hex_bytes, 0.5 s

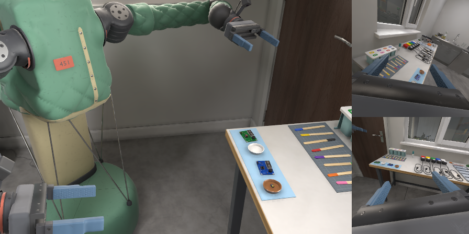R -145 432 381, 94 20 28, 33 -33 -88, 110. L 267 372 977, 54 18 -83, -82 -10 -56, 110. Camera 658, 0 55 84, 100 0 0

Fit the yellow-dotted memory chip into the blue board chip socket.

87B5CFB5379370D8F90006C79C1B36A50550576000
